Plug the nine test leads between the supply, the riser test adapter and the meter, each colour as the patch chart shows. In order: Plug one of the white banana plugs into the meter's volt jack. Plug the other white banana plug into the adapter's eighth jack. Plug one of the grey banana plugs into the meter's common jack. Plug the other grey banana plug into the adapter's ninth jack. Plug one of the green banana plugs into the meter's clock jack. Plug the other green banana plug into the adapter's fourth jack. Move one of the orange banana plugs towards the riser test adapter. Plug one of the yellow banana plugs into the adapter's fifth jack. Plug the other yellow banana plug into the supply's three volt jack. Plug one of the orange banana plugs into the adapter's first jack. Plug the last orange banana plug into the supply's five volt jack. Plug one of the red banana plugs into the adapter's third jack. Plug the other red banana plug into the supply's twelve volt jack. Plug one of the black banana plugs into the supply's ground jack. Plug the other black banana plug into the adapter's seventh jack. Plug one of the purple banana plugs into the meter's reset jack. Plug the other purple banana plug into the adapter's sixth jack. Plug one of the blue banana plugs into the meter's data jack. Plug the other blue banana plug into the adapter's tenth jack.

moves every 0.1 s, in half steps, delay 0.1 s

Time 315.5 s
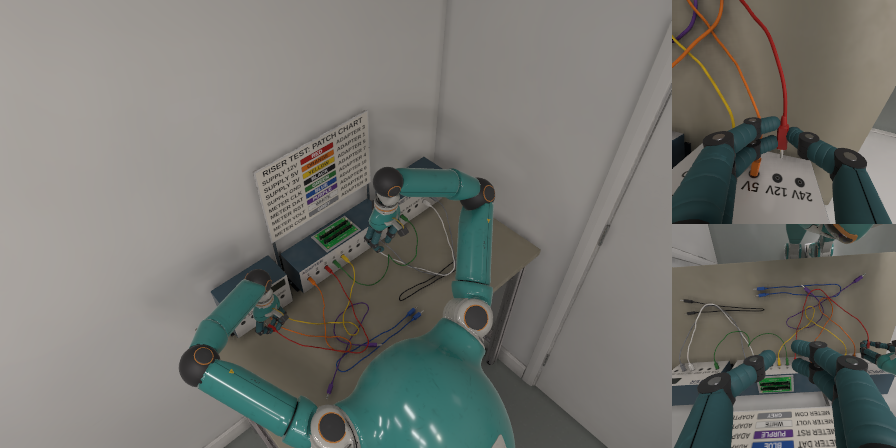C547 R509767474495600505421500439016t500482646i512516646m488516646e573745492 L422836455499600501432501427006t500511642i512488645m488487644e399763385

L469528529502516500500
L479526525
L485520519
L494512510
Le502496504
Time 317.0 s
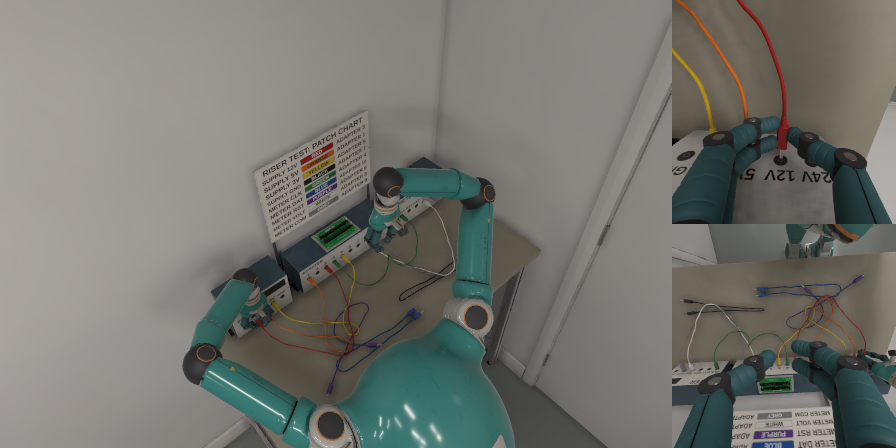C547 R509767474495600505421500439016t500482646i512516646m488516646e573745492 L411843464498600504422501438006t500510642i512488645m488487644e399769389

L491500512
L491500512
L489500514
L487500517
L487500517500498502500
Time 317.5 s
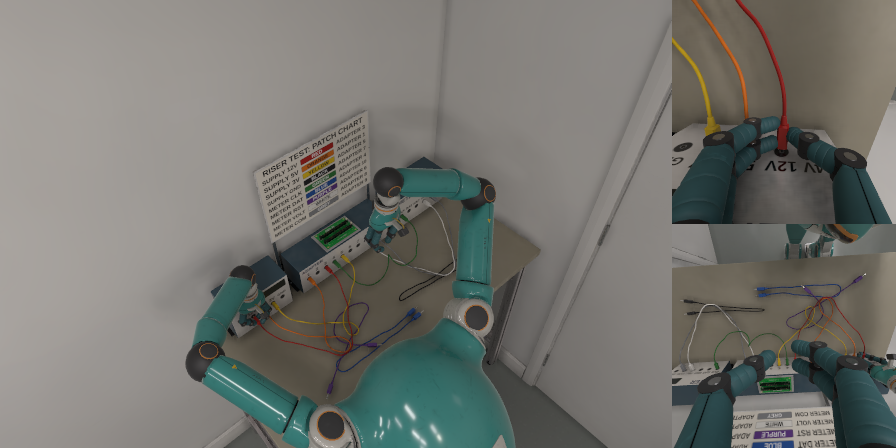C547 R510767474495600505421500439016t500482646i512516646m488516646e573745492 L409843466498600504421501438006t500511643i512488645m488487644e399770391

L485498519502496502500
L483498521502500500500
L483498519500504500500
L483500519504500502500
L483500519506494504500
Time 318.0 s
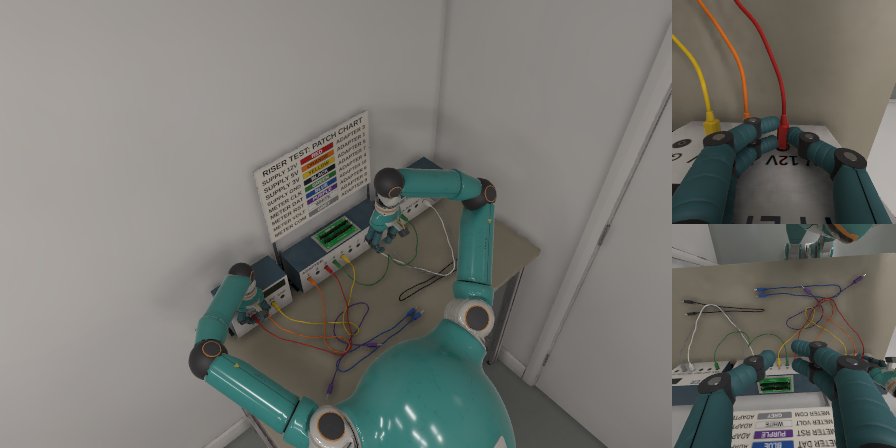C547 R510767473495600506421500439016t500482646i512516646m488516646e573745492 L408843468498600503420500439006t500511643i512488645m488488644e400771394

L483500519504494502500
L483500517502498500500
L489498512
L494498506e502490500
L496500504
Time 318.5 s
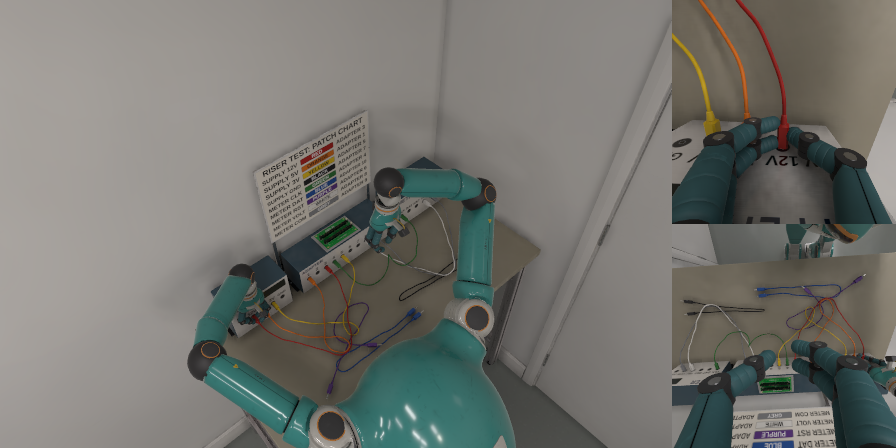C547 R510767473495600505421500439016t500482646i512516646m488516646e573745492 L408843468498600504421501439006t500511643i512488645m488488644e400771393

L498498502500498500500
hold
Lt500480489i500517492m500517493
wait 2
R519516513500512500500t500498500i500503501m500503501 Lt500490496i500509497m500509497
R541534526500526500500 Lt500499500i500501500m500501500
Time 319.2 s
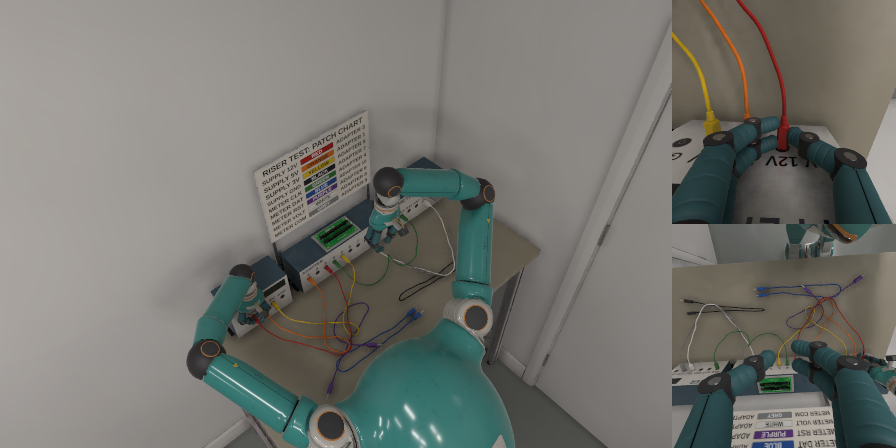C547 R510767474495600506420500440017t500482646i512516646m488516646e575746493 L408843468498600504421501438006t500511643i512488645m488487645e400770393

R558548537498538500500t500498500m500503500 Lt500501500i500500499m500500499
R566556543498544500500 L498496502t500500499i500500499m500500499
R570558545498546498500i500501500e585540488 L502472494t500499499
R572558543498546498500e585540480 L511444484m500501500
R574558541498546500500 L526430463t500499500i500501500m500502500
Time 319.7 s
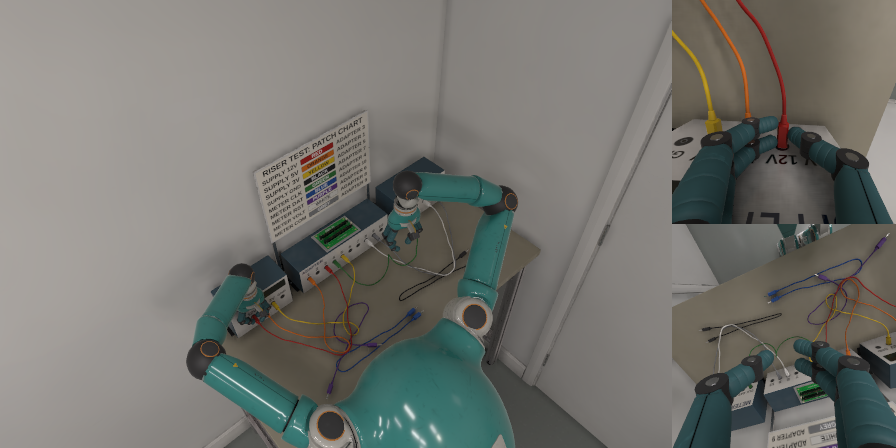C547 R525780484498600506405500470022t500480646i512519647m488519647e592755492 L408841467497600504421501438009t500512643i512486645m488486645e400769392

R574560544500548500500 L539428444t500502501i500499501m500499501
R574560546500548500500 L539420440t500504502i500498501m500498501
R572560545498546500500 L535416440t500505502i500498501m500497501e503454446
R572560545498546500500 L533414441t500504502i500498501m500498501e506454448
R574558543500548500500 L531414441e506462450
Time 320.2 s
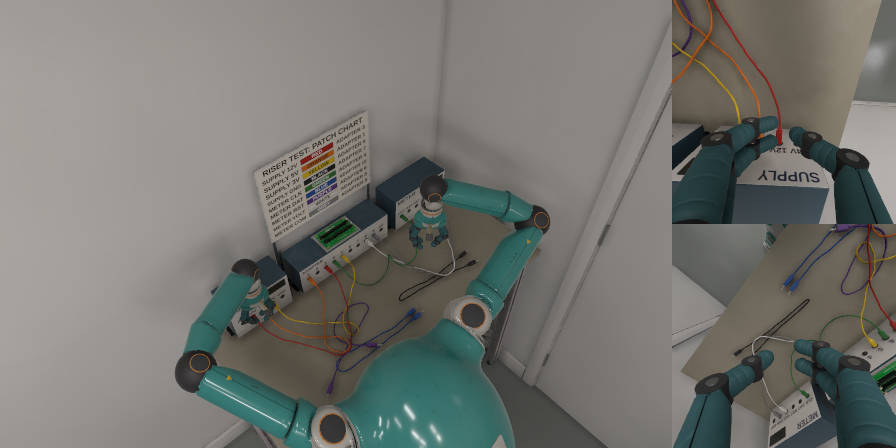C547 R545797495500600504401499515022t500480646i512519647m488519647e613767483 L417820453497600505422501438013t500515644i512485646m488485646e399757378

R574558544500548500500 L531414441m500499501e506468452
R572560545500548500500 L533414441500502500500e508470454
R572560545500546500500 L533414443e512468455
R574560543500546500500 L533414443
R574560544500548500500 L531414441
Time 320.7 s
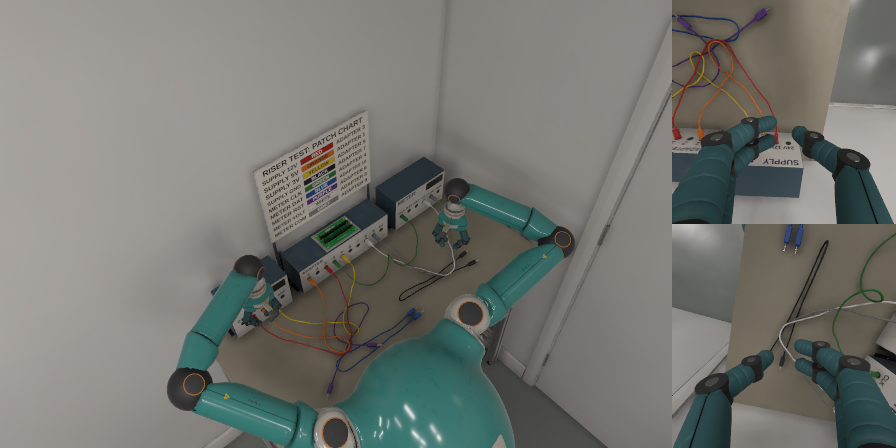C547 R568815509502600503420500560022t500480646i512519647m488519647e629776467 L426794436497600506421501439016t500517645i512484646m488483647e402746362

R572558543500548500500 L531416443498500502500
R570564543500544500500e515510475 L531418445
R562570539500540500500e511510482 L528424451500500500500
R545576528500528500500e507504488 L522438459
R525580515500516500500e502500496 L515454469e504494496
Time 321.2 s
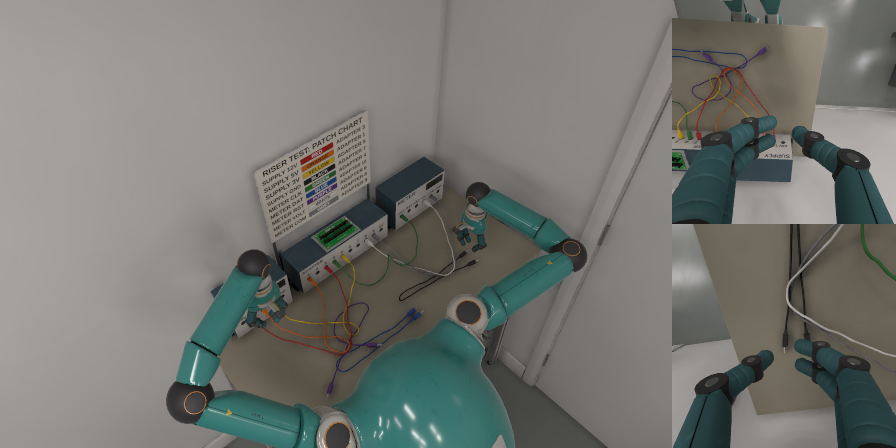C547 R586833520502600501451500587022t500480646i512519647m488519647e632778461 L435772421496600506421501439016t500517645i512484646m488483647e406741354

R510572506502508500500 L509476484
R502554504
R500530500 L500500500
hold
hold
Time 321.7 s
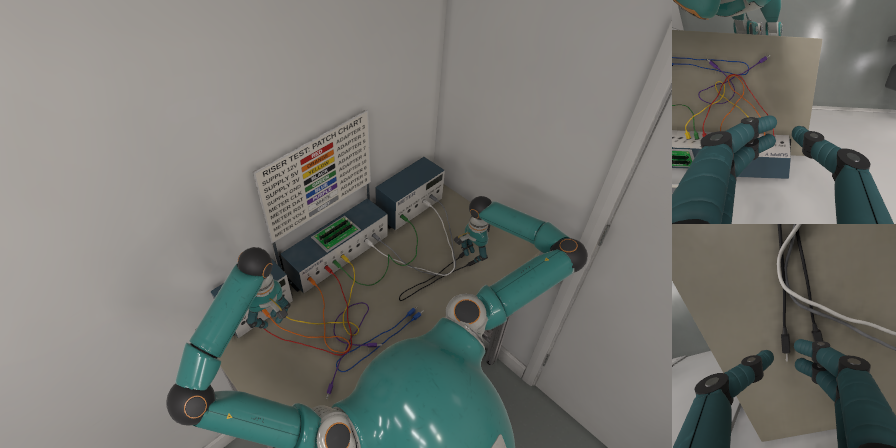C547 R589848521502600501456500590022t500480646i512519647m488519647e632777462 L436767417496600506421500439016t500517645i512484646m488483647e406741355

hold
R498512502
R498526504
R500532504500498500500
R500532502
